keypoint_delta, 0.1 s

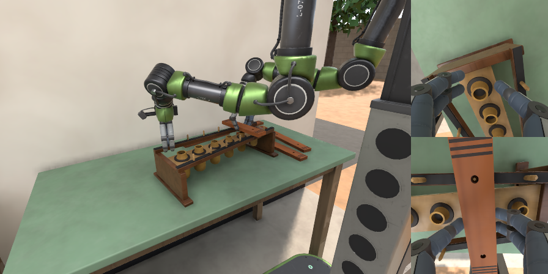R 144 314 887, 1 100 1, 81 -1 58, 40, tips 0 -29 144, 12 28 146, -12 28 146. L -143 304 696, 0 100 0, -19 0 98, 44, tips 0 31 146, 12 -30 147, -12 -30 147. Base. Camera 475, -2 38 93, 100 4 0

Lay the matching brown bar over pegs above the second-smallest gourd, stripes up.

R500508500511499509487500491t500521493i500483495m500483496 L500500500t500500500i500499500m500500500
